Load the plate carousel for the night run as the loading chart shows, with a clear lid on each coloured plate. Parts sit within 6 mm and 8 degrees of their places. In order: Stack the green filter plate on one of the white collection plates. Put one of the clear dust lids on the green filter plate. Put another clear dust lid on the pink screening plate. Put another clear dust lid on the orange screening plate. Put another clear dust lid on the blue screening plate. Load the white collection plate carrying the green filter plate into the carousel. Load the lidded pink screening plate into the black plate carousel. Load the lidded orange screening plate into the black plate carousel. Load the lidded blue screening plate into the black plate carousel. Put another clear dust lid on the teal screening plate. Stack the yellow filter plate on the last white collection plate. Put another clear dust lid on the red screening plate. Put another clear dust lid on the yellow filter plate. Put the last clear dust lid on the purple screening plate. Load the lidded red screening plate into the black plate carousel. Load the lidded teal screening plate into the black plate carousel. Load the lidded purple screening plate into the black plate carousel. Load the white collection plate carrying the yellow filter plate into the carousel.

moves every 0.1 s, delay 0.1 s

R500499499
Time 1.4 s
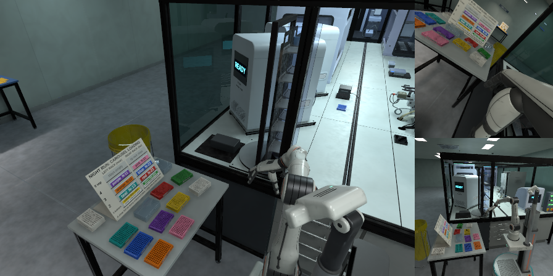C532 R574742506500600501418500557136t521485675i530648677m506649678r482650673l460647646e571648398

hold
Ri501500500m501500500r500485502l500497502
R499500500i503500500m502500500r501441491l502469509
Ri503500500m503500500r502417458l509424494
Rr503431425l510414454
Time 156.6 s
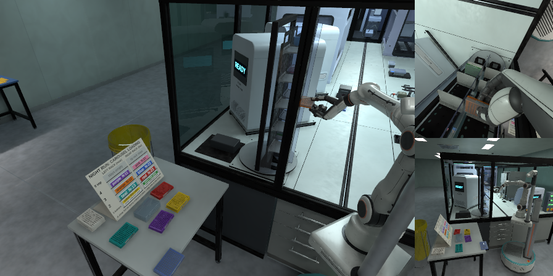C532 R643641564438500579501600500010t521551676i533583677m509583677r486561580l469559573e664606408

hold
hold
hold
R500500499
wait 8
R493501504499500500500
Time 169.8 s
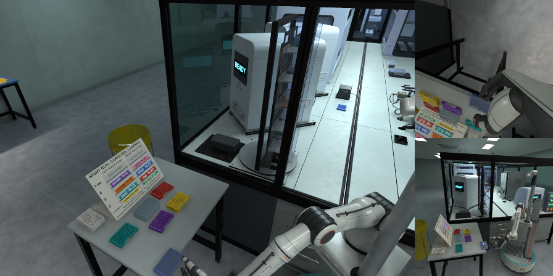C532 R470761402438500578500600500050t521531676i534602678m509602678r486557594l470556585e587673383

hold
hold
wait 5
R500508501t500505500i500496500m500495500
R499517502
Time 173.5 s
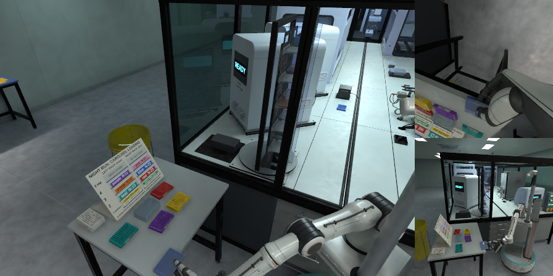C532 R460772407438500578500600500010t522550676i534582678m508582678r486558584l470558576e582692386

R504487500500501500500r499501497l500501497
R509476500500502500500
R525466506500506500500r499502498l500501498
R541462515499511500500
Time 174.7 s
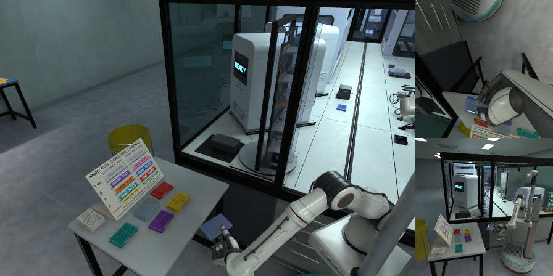C532 R519740433481501598500600499010t522550676i534582678m508582678r486561580l469559572e600639395

R566483532501517500500
R565483532501517500500
R566482533500517500500
R564482533500516500500
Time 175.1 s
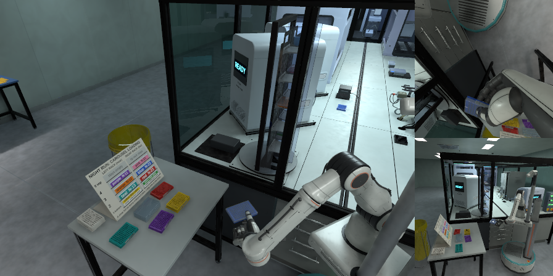C532 R549733447503501600500600499010t522550676i534582678m508582678r486561580l469559572e612626403

R564481534501516500500
R564480534501516500500
R563480533500516500500
R564480534500517500500
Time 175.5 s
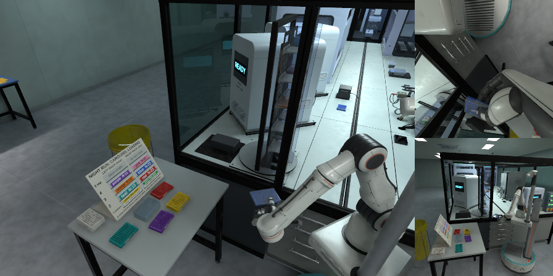C532 R581724464527501596500600499010t522550676i534582678m508582678r486561580l469559572e626615412

R564481534501516499500
R564481535501515499500
R563483537501515500500
R562485540501514500500
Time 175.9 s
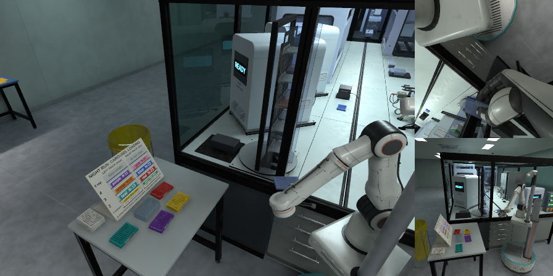C532 R606717478545501589499600499010t522550676i534582678m508582678r486561580l469559572e644609419

R558487544500511499500
R554488549500509499500
R549489556
R543490559
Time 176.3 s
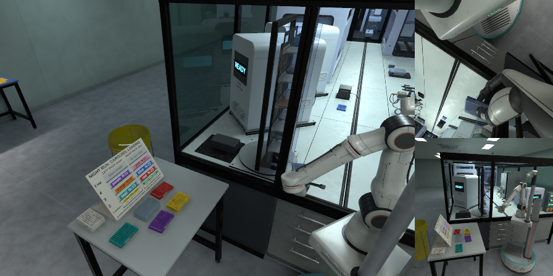C532 R630712500556501583500600499010t521550676i534582678m508582678r486561580l469559572e657606421

R538490561500496500500
R535490562500492500500
R533489561500489500500
R531488559500486501500
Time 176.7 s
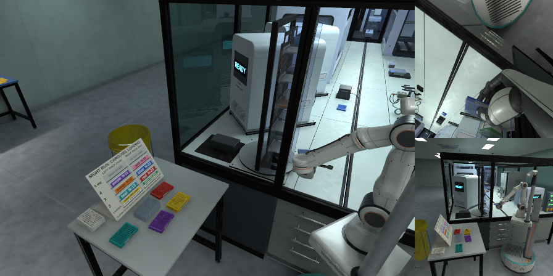C532 R645707528549500587500600500010t521550676i534582678m508582678r486561580l469559572e663606420

R531485555501483501500
R530484549501481500500
R527483544500480500500
R525479539500479500500
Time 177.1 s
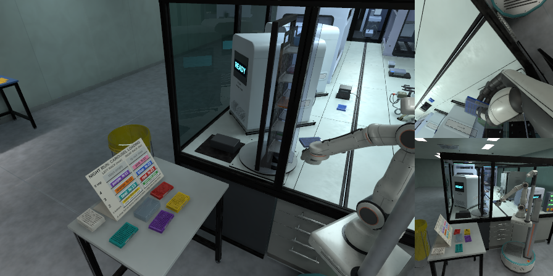C532 R656701552525499597500600501010t521550676i534582678m508582678r486561580l469559572e667606415

R525475535501478500500
R523472532501477499500
R522469528500478499500
R523467523499479500500
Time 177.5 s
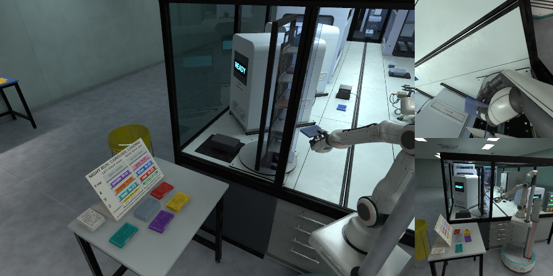C532 R664689566492498600500600502010t522550676i534582678m508582678r486561580l469559572e666606411

R522465520498479500500
R522456523499480500500
R522446528500481500500
R520442531501482500500
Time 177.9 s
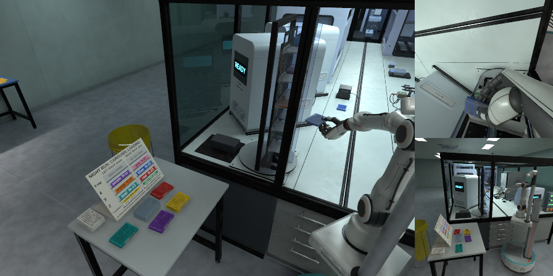C532 R671670576462501592500600499010t522550676i534582678m508582678r486561580l469559572e666606419

R517443531501484500500
R513444532501486500500
R502448535502487500500
R489457536502490500500
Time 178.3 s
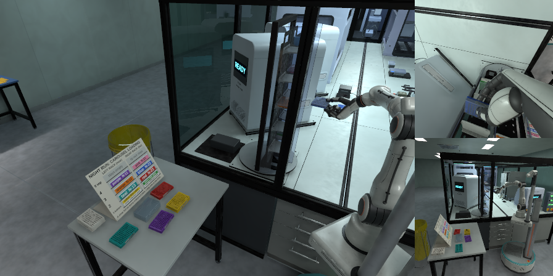C532 R675647589442502581500600498010t522550676i534582678m508582678r486561580l469559572e673608437

R477477530502495500500
R471492522
R476499513502500501500
R485499507
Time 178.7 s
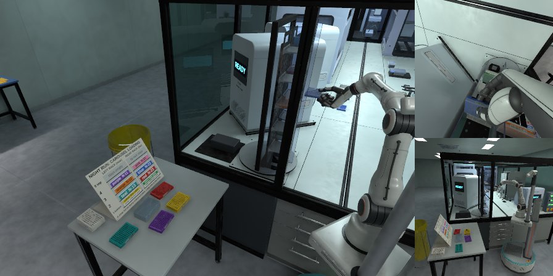C532 R664642599438502578501600499010t522550676i534582678m508582678r486561580l469559572e673611446

hold
R499499500
R500499499
hold
hold
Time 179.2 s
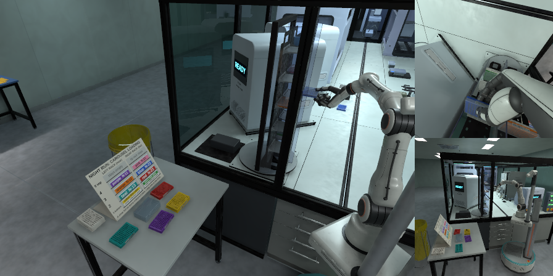C532 R663641600438501579500600499010t522550676i534582678m508582678r486561580l469559572e673611446

hold
R500499497
R500498496
R500498497
hold
